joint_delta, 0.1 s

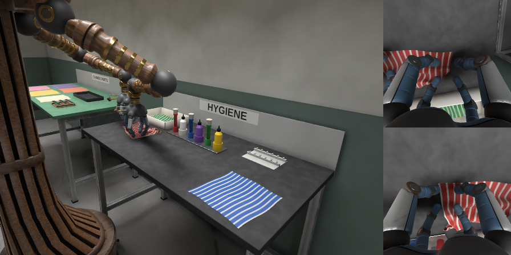R joints 44 60 -114 116 52 -84 51, 482 -79 29, 0 0 -100, 87 49 0, 56, tips 0 -38 179, 38 0 179, 0 38 179, -37 0 179. L joints 43 71 -114 113 62 -76 17, 540 121 58, 1 0 -100, -49 87 0, 56, tips 0 38 179, 38 0 179, 0 -38 179, -38 0 179. Torso joints 463. Base. Camera -206 -1243 529, 66 67 -33, 72 -70 2

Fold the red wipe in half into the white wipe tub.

R501494493491492507497501t500500500i500500500m500500500r499500501 L500500500500500500500501t500500500i500500500m500500500r500500500
